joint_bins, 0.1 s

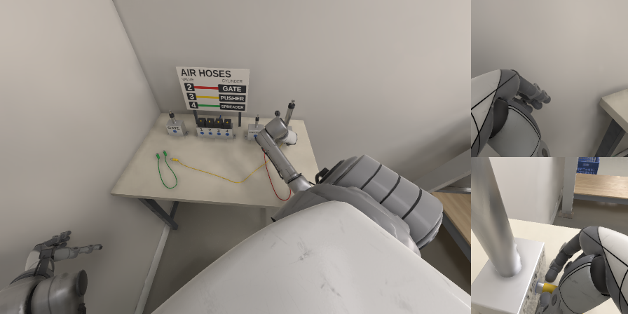R joints 2 25 14 97 -15 -98 132, 452 -663 839, 47 -28 -84, -70 -69 -17, 6, tips 17 35 123, 21 66 124, 7 49 67, -11 47 60. L joints -7 17 -12 135 -1 -78 71, 505 273 910, 37 -44 -82, -77 -64 0, 104, tips 9 10 133, 25 -112 135, 7 -113 135, -11 -113 131. Torso joints 776. Base. Head -38 51. Camera 113 -48 1470, 50 -39 -77, -62 -79 0

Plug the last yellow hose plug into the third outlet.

128 128 128 128 128 128 128 27 128 128 128 127 129 128 128 128 130 128 128 129 128 128 128 128 128 128 128 255 128 128 128 128 128 128 128 128 128 128 128 128 128 128 128 128 128 128
